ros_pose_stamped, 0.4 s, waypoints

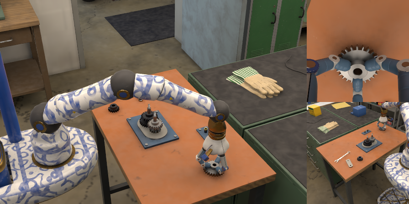R 590 -278 12, 0 -1 -100, -10 100 -1, 26, tips 0 -22 132, 18 11 132, -17 10 132. Base. Camera -28 -1233 1078, 31 76 -57, 92 -39 -2
pose: {position: {x: 0.5903, y: -0.2784, z: 0.0120}, orientation: {x: -0.048, y: 0.999, z: -0.004, w: 0.002}}
gripper: {position: 0.0258}
thumb: {thumb_x: 0.0000, thumb_y: -0.0216, thumb_z: 0.1317}
index: {index_x: 0.0183, index_y: 0.0105, index_z: 0.1319}
middle: {middle_x: -0.0174, middle_y: 0.0096, middle_z: 0.1318}
base: {forward: 0.0000, left: 0.0000, turn_left: 0.000}

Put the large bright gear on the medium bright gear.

pose: {position: {x: 0.5904, y: -0.2784, z: 0.0339}, orientation: {x: -0.048, y: 0.999, z: -0.004, w: 0.002}}
gripper: {position: 0.0108}
thumb: {thumb_x: 0.0000, thumb_y: -0.0150, thumb_z: 0.1278}
index: {index_x: 0.0074, index_y: 0.0045, index_z: 0.1258}
middle: {middle_x: -0.0077, middle_y: 0.0042, middle_z: 0.1258}
